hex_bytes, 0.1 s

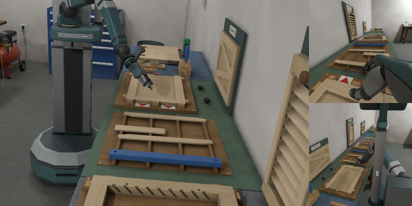R 26 551 1610, 72 69 -3, -5 0 -100, 31, tips 15 15 124, 15 79 125, 6 43 74. Base. Camera 643, 3 37 93, 100 -8 0

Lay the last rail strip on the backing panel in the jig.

800800800800800800AAF80080080080080080080080080080D8007FD
